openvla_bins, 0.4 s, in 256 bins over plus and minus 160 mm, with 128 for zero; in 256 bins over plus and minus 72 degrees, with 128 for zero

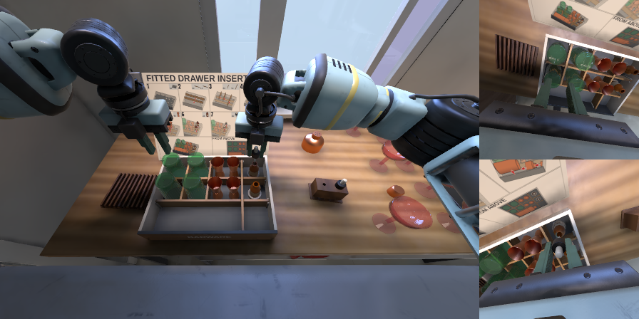R 48 -21 473, 0 62 79, 98 14 -11, 24. L -200 -27 396, 1 61 79, 100 -1 -1, 30. Base. Head 0 52. Camera 493, 0 -62 -79

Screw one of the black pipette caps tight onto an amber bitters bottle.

128 142 144 138 129 127 0 128 128 128 128 128 128 69 128 128 128 128 128
